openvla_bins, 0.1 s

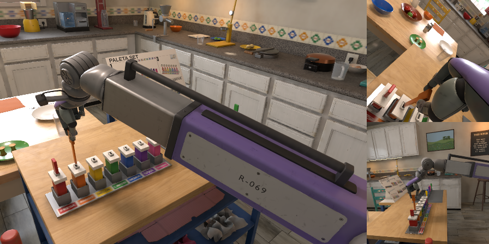R -311 32 733, -2 89 45, -66 -35 67, 2, tips 16 31 122, 16 62 122, 7 32 70, -8 28 64, -17 31 57. Base. Camera 589, 4 -89 -46

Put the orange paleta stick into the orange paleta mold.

128 132 129 128 128 128 0 128 128 128 128 128 128 128 128 128 128 128 128 128 128 128 128 128 128
